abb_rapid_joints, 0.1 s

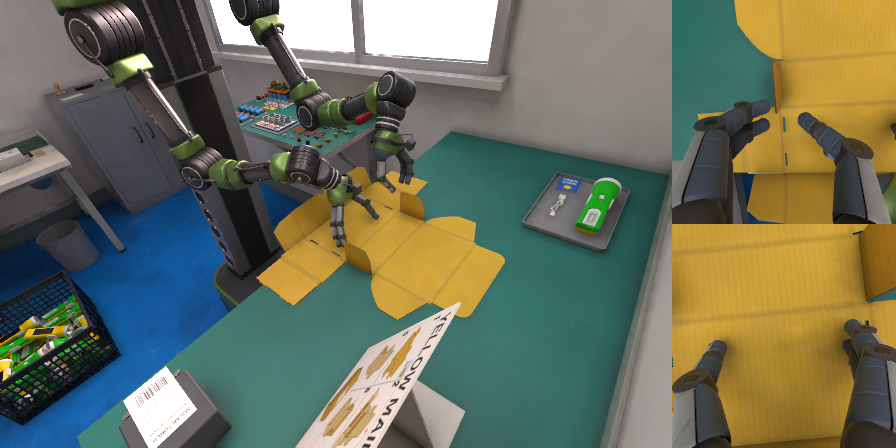R joints -20 13 91 29 -68 98, 623 -2 19, 48 -4 -88, -2 -100 4, 126, tips 0 -74 145, 12 73 147, -12 74 146. L joints -4 29 86 38 -103 92, 666 127 109, 25 4 -97, -15 -99 -8, 30, tips 0 24 146, 12 -23 147, -12 -23 146. Torso joints 585. Base. Camera 1082 -510 602, -57 53 -63, 74 66 -12
T_ROB_R: MoveAbsJ [-19.9,13.0,91.2,28.6,-68.0,97.9], vmax, fine, tool0;
T_ROB_R: g_MoveTo 126.1;
T_ROB_R: Set_thumb [0.0,-74.3,144.7];
T_ROB_R: Set_index [11.5,72.6,146.8];
T_ROB_R: Set_middle [-11.5,73.8,146.0];
T_ROB_L: MoveAbsJ [-3.5,29.0,86.5,37.6,-102.5,91.9], vmax, fine, tool0;
T_ROB_L: g_MoveTo 30.0;
T_ROB_L: Set_thumb [0.0,24.1,145.5];
T_ROB_L: Set_index [11.5,-23.1,146.8];
T_ROB_L: Set_middle [-11.5,-22.8,146.4];
Set_torso [585.3];
Set_base [0.0,0.0,0.0];

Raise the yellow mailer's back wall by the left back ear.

T_ROB_R: MoveAbsJ [-19.8,12.9,89.6,29.1,-67.2,97.1], vmax, fine, tool0;
T_ROB_R: g_MoveTo 115.3;
T_ROB_R: Set_thumb [0.0,-71.8,146.2];
T_ROB_R: Set_index [11.5,73.2,146.5];
T_ROB_R: Set_middle [-11.5,63.9,149.8];
T_ROB_L: MoveAbsJ [-1.1,41.6,64.5,39.9,-98.1,97.5], vmax, fine, tool0;
T_ROB_L: g_MoveTo 30.1;
T_ROB_L: Set_thumb [0.0,24.4,145.7];
T_ROB_L: Set_index [11.5,-23.1,147.1];
T_ROB_L: Set_middle [-11.5,-22.6,146.5];
Set_base [0.1,-0.2,0.0];
